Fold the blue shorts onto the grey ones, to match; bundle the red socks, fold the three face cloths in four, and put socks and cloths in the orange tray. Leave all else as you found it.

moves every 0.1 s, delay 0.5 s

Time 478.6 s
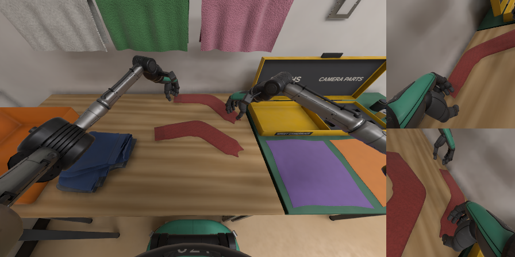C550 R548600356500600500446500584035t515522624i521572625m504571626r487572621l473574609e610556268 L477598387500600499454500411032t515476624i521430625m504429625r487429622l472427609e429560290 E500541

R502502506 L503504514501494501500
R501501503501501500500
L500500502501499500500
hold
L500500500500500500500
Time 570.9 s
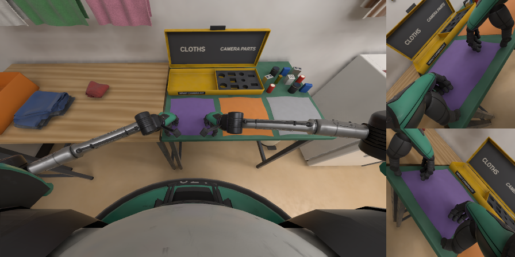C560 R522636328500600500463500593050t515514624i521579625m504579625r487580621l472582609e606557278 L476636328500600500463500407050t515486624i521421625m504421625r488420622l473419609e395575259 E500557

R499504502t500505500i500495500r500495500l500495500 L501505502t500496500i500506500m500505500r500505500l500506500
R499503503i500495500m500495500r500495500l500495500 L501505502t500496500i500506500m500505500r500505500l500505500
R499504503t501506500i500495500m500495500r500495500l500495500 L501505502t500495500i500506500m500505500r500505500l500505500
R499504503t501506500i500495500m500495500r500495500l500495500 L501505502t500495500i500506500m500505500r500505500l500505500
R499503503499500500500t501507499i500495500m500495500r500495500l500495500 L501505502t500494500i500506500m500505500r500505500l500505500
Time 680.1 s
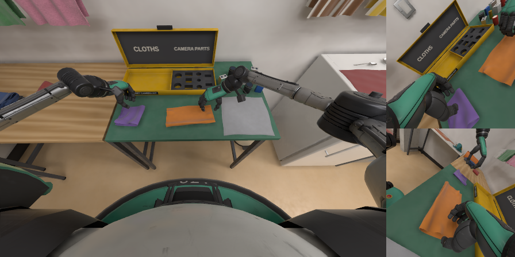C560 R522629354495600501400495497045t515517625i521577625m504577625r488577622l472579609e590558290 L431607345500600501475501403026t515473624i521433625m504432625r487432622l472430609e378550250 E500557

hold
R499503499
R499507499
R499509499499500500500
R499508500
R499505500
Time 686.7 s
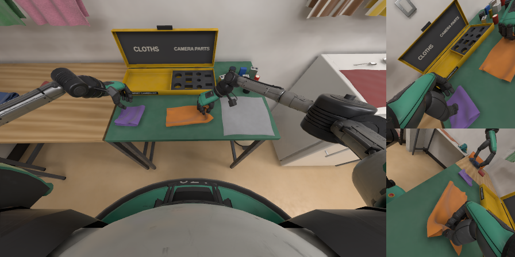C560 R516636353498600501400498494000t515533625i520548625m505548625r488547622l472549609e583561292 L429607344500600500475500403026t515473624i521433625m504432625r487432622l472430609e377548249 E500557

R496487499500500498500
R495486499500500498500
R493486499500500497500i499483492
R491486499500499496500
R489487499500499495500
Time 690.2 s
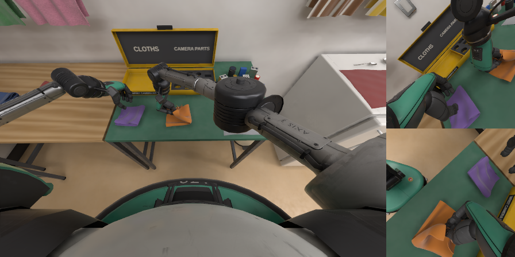C560 R476630348558581505419558491000t515535625i521548625m505549626r488547622l472549609e522552292 L429607344500600500475500403026t515473624i521433625m504432625r487432622l472430609e377548249 E500557

hold
R498500500
R497500500500501501500
R497500498
R498499499500500501500
hold
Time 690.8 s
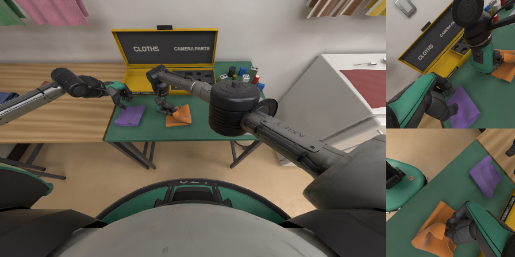C560 R476631348558581506419559491000t515535625i521548625m505549626r488547622l472549609e521552292 L429607344500600500475500403026t515473624i521433625m504432625r487432622l472430609e377548249 E500557

hold
R500500499
hold
hold
hold
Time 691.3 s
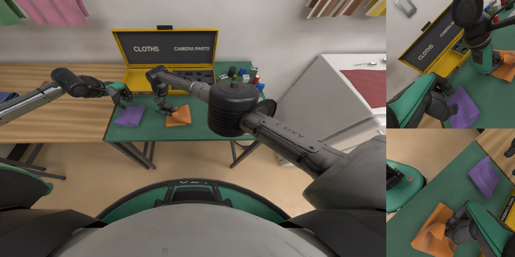C560 R475631348557582506419557492000t515535625i521548625m505549626r488547622l472549609e520552292 L429607344500600500475500403026t515473624i521433625m504432625r487432622l472430609e377548249 E500557

hold
R500501500499500502500t503528488i499486493m500494496r500502500l500502500
R500502500499500504500t501513495i500499499m499504499r499511501l499507501
R500503500499500506500t500497499i501514501m500513500r500515500l499518501
R500503499499500508500t500490500i502517501m500515500r500516500l500521500
R499502499499500509500t500486501i501520501m501516500l501515499
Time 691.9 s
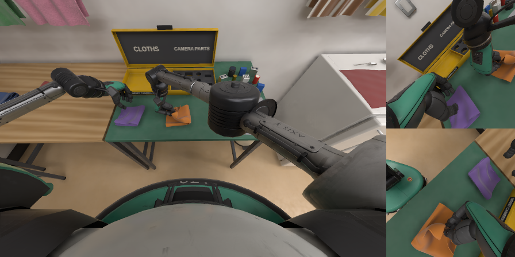C560 R475631347557582506419557492000t515535625i521548625m505549626r488547622l472549609e521552292 L429607344500600500475500403026t515473624i521433625m504432625r487432622l472430609e377548249 E500557

R499501499499500509500t500490501i500511500m500510500r500509500l501506499
R499501499499500509500t500497500i500503499m500505500
R499501499499500510500
R498501499499501511500
R497500498498501512500
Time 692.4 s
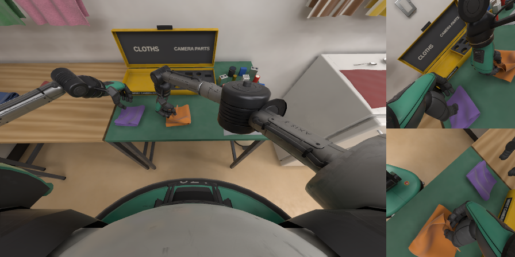C560 R474632347547588504413548491021t515528624i521565626m504564625r487564622l472570610e530555295 L429607344500600500475500403026t515473624i521433625m504432625r487432622l472430609e377548249 E500557

R497500498498500512500
R496501499499500511500e515504501
R496500499499500510500e513501502
R496499499499500509500
R496500498499500509500
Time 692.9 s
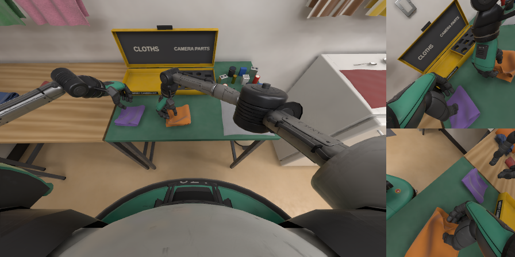C560 R473633347530595502405530491028t515525624i521568625m504569625r487569622l472571609e541559297 L429607344500600500475500403026t515473624i521433625m504432625r487432622l472430609e377548249 E500557

R496500498499500508500
R495500498499500507500
R496500499499500507500
R496500499499500506500
R495500498499500505500
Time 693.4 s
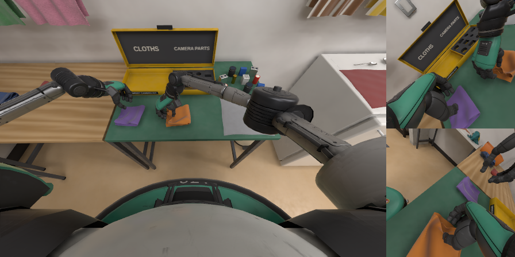C560 R470633346512599501401512490028t515525624i521568625m504569625r487569622l472571609e547561297 L429607344500600500475500403026t515473624i521433625m504432625r487432622l472430609e377548249 E500557

R495499498500500504500
R495499498500500504500
R495499499500500504500
R495500499499500504500
R495500498
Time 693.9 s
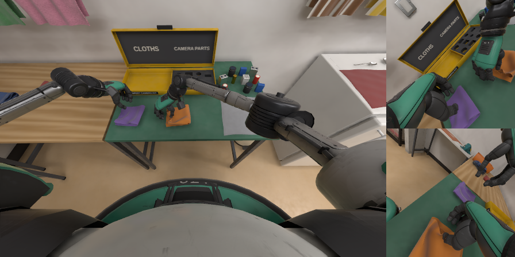C560 R467633345501600499401500490028t515525624i521568625m504569625r487569622l472571609e549564295 L429607344500600500475500403026t515473624i521433625m504432625r487432622l472430609e377548249 E500557

R495500498500500502500
R494499499500500503500
R494499499
R495499499500500502500
R495500498
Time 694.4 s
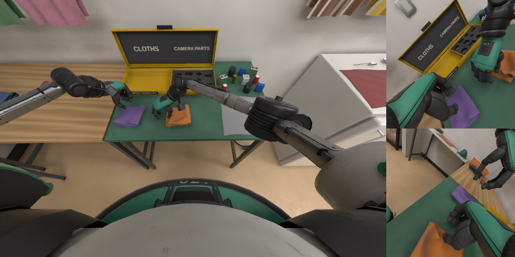C560 R464633344494600498401494490028t515525624i521568625m504569625r487569622l472571609e548566294 L429607344500600500475500403026t515473624i521433625m504432625r487432622l472430609e377548249 E500557

R494500498500500501500
R494499498e496496501
R496499499500500501500e497496502
R498499500
hold
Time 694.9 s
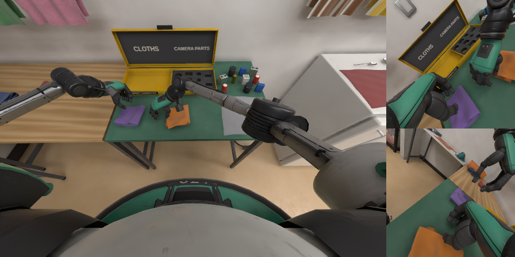C560 R461633344490600499401490490028t515525624i521568625m504569625r487569622l472571609e547566294 L429607344500600500475500403026t515473624i521433625m504432625r487432622l472430609e377548249 E500557

hold
hold
R500497500t500498500i500502500m500501500r500501500l500502500 Lt500503500i500498500m500498500r500497500l501498500
R499495500500501499500t500493500i500507500m500507500r500507500l500508500 Lt500508500i500492500m500493500r500492500l501492500
R498494500t500490500i500510500m500509500r500509500l500510500e502492505 Lt500511500i500489500m500490500r500489500l501491500
R499493500m500508500e502491506 Ll500492500
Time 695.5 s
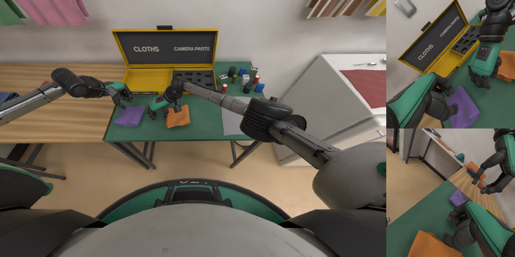C560 R459633343489599498401489490028t515525624i521568625m504569625r487569622l472571609e545566294 L429607344500600500475500403026t515473624i521433625m504432625r487432622l472430609e377548249 E500557

R500493500500500499500i500504500e502493504
R499492500e502496503 L500500501i500499500
R498492500500501499500e502498502
R499492500e503499501
R499491500500501499500e503498501
R500491500500501499500
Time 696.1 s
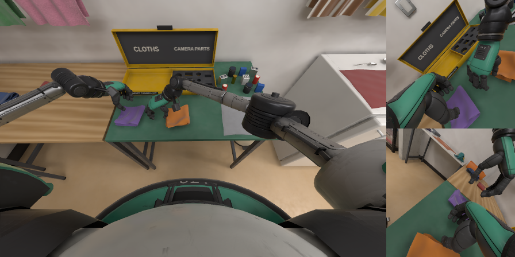C560 R458630343490600499401490490046t515516624i521578625m504578625r487578622l472580609e547563296 L429607344500600500475500403046t515484624i521422625m504423625r487422622l473421609e377548249 E500557

R500492500500502499500
R501492500500502499500
R504492500500504499500 L501500499
R507490499500505499500 L502500499
R512490499500508499500 L504501498
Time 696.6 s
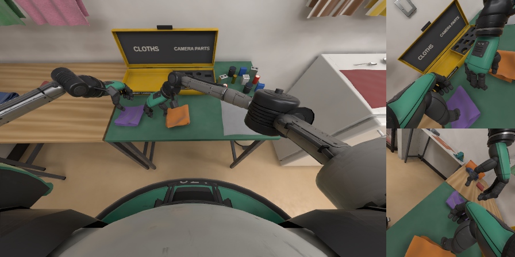C560 R458626343492600499401492492048t515515624i521578625m504578625r487578622l472581609e548561297 L429607344500600500475500403048t515485624i521422625m504422625r487421622l473420609e377549249 E500557

R517490499500511499500 L506501498
R523490498500513499500 L509501497
R526490498500515499500 L510501497
R529491498500516499500 L511502496
R531491497499517499500 L512502496501500500500
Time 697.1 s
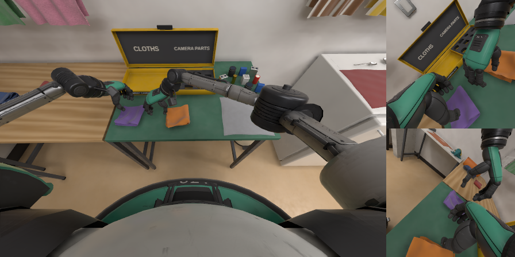C560 R460621343494600500400494499048t515515624i521578625m504578625r487578622l472581609e555559298 L429607344500600500475500403048t515485624i521422625m504422625r487421622l473420609e377549249 E500557

R532492497499518499500e535489494 L514502496
R532493497499518499500 L514502496
R530495497499517499500 L514503496
R528498497499516499500 L514504495
R525499498500515500500 L514503496
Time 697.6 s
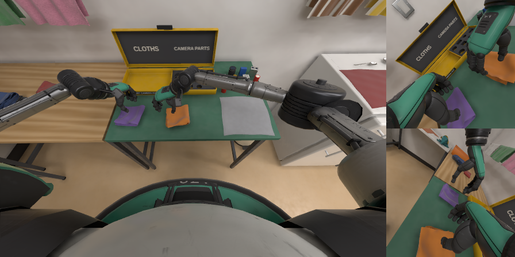C560 R473616343496600502403495525048t515515624i521578625m504578625r487578622l472581609e574556298 L434608342500600500475500403048t515485624i521422625m504422625r487421622l473420609e378551250 E500557

R523500497500514500500 L514503496
R522500497500513499500 L515504496501500499500
R522501496499513499500 L516504496
R522501496499513499500 L516504496
R521501496500512499500 L517504496
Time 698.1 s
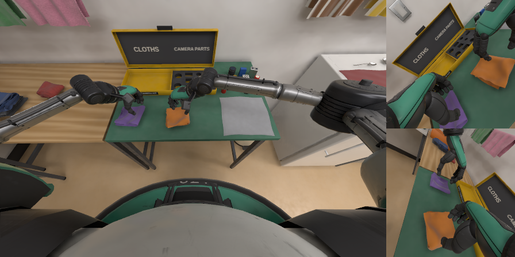C560 R489614341497600502416496554048t515515624i521578625m504578625r487578622l472581609e589554293 L441610340500600501475501403048t515485624i521422625m504422625r487421622l473420609e380555251 E500557

R520502495500512500500 L518505496
R520502495500512500500e514499490 L518505496
R520502495500511499500 L518505496
R518502495500510499500 L518505496
R517503495499510500500 L518505496
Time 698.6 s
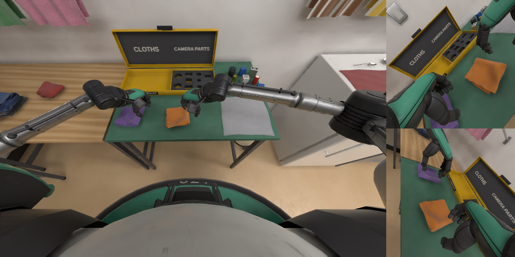C560 R501614339498600502432497573048t515515624i521578625m504578625r487578622l472581609e597555287 L450612338501600502475502403048t515485624i521422625m504422625r487421622l473420609e383560253 E500557

R517503496500510500500 L518505496
R516504495500510500500 L517505496
R516504495500509499500 L517505496
R514505495500508499500 L517505496
R513505495500508500500 L516505497
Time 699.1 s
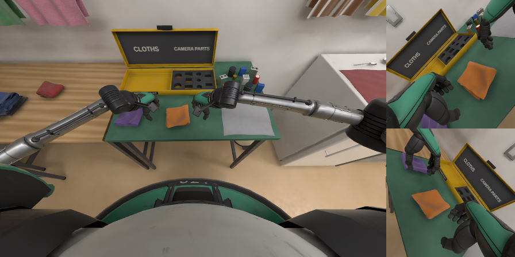C560 R511615337498600503448497585048t515515624i521578625m504578625r487578622l472581609e603555281 L459615336501600502475502403048t515485624i521422625m504422625r487421622l473420609e388567256 E500557

R512505495500508500500 L515505497
R512504496500507500500 L515504497
R511504496500506500500 L513504497
R510504496500505500500 L512503497
R506503498499503499500 L508502498
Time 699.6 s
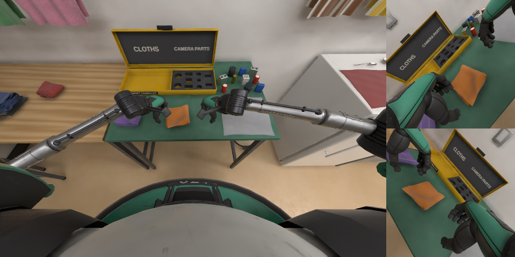C560 R519617334499600503463497593048t515515624i521578625m504578625r487578622l472581609e607557276 L468618334501600502475502403048t515485624i521422625m504422625r487421622l473420609e393573258 E500557

hold
R500500500500501500500
R499499500
hold
hold
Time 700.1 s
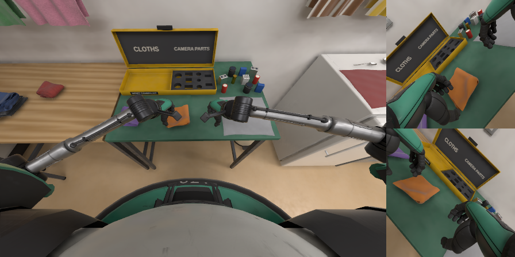C560 R525620332499600503474497597048t515515624i521578625m504578625r487578622l472581609e610557273 L475620332501600502475502403048t515485624i521422625m504422625r487421622l473420609e398577259 E500557

R500500500
hold
R499501500
hold
hold
hold
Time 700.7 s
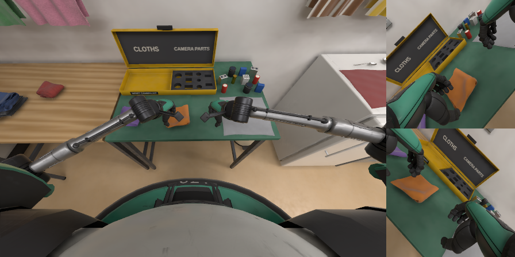C560 R525620332499600503475497597048t515515624i521578625m504578625r487578622l472581609e609557273 L475620332501600502475502403048t515485624i521422625m504422625r487421622l473420609e398577259 E500557

B500498500
B500491500
B500482500
B500472500
B500463500
B501455500
B501450500
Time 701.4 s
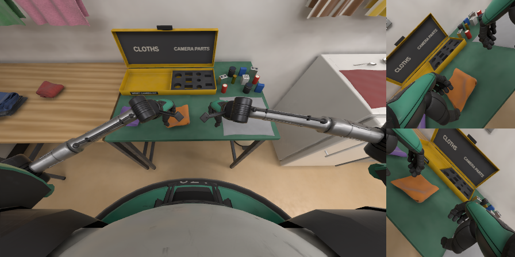C560 R526620332500600503475497597048t515515624i521578625m504578625r487578622l472581609e610558273 L476620332501600502475502403048t515485624i521422625m504422625r487421622l473420609e399577259 E500557

B501446501
B500443501
B500442500
B500443500
B501446500
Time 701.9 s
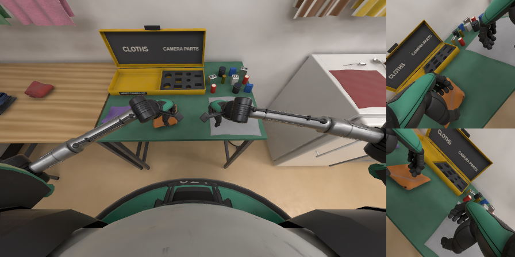C560 R525620332499600503475497597048t515515624i521578625m504578625r487578622l472581609e609558273 L476620332501600502475502403048t515485624i521422625m504422625r487421622l473420609e398577259 E500557

B501451500
B500457500
B500465500
L498499499501500500500 B500473500
R498499499 B500483500
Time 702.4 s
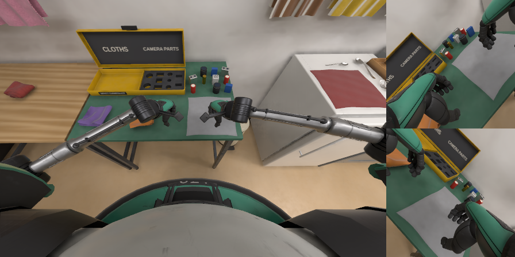C560 R525620332499600503475497597048t515515624i521578625m504578625r487578622l472581609e609558273 L475620333501600502475502403048t515485624i521422625m504422625r487421622l473420609e397577260 E500557

hold
hold
hold
R500504498 L500505497
R504510495 L505510495
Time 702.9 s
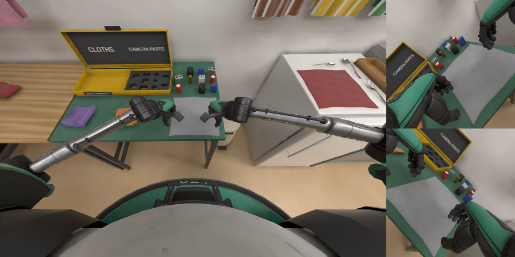C560 R525620332499600503475497597048t515515624i521578625m504578625r487578622l472581609e608558273 L475619333500600503475503403048t515485624i521422625m504422625r487421622l473420609e397577259 E500557

R505515493 L507515493
R504516492500501500500 L506517491
R503517491 L504518491
R503517492 L504518491499500500500
R503515493 L504516492
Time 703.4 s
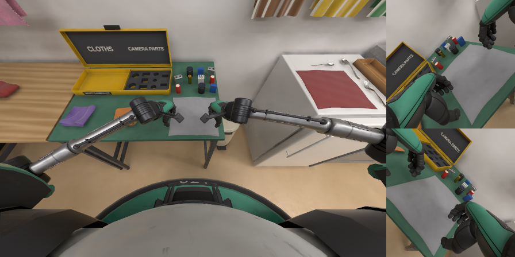C560 R526622331499600503475497597048t515515624i521578625m504578625r487578622l472581609e610558272 L476622332501600503475503403048t515485624i521422625m504422625r487421622l473420609e398578258 E500557

R503512494 L504512494
R502507496 L503507496
hold
hold
hold
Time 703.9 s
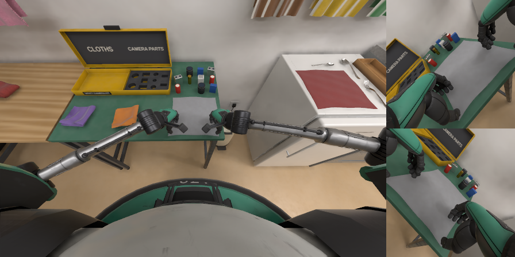C560 R527631327499600502476497597048t515515624i521578625m504578625r487578622l472581609e610561269 L479631327500600502475502403048t515485624i521422625m504422625r487421622l473420609e400581256 E500557

R499502500499501499500 L499501500
R498503499 L499502499
R497504498 L500504498
R497504498 L500503498
L500502498
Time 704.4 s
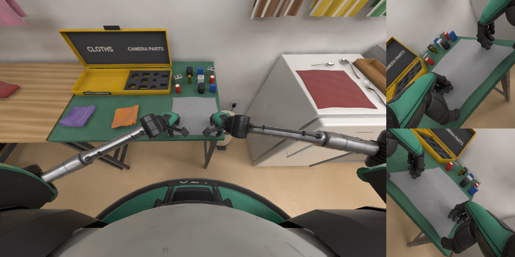C560 R528633326499600502476497597048t515515624i521578625m504578625r487578622l472581609e610562268 L479633326501600502476502403048t515485624i521422625m504422625r487421622l473420609e400582255 E500557

hold
hold
hold
hold
hold
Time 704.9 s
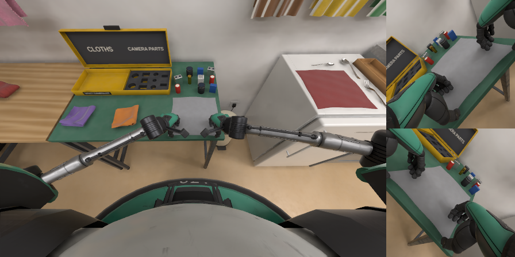C560 R527634326500600502477498597048t515515624i521578625m504578625r487578622l472581609e609563269 L479634326500600502476502403048t515485624i521422625m504422625r487421622l473420609e400582254 E500557

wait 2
L500501500
R500502499 L500502500
R500504499 L500503500
R500504500 L500504499500501499500
R500503500 L500504499
R500504500500499501500 L500504500500500500500
R500499500500500500500 L500500500
hold
R500499501
